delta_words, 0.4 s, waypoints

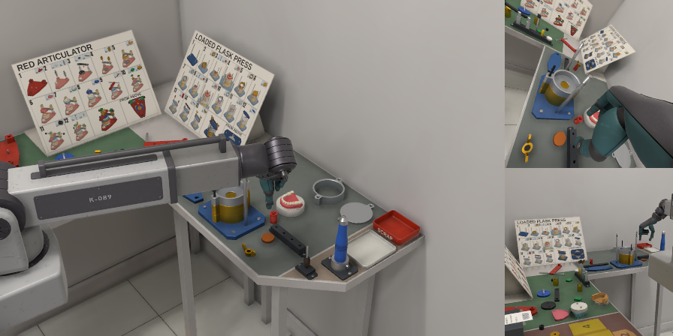R 26 1043 1359, 0 100 1, -9 -1 100, 24, tips 15 18 122, 15 77 123, 6 37 87, -8 31 78, -18 32 70. Base. Camera 2029, -1 57 82, 100 1 0

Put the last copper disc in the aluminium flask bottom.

R right 1 down 130 tipnear 1 ccw 3 open 1t500500500i500500500m500500500r500500500l500500500 B500500500
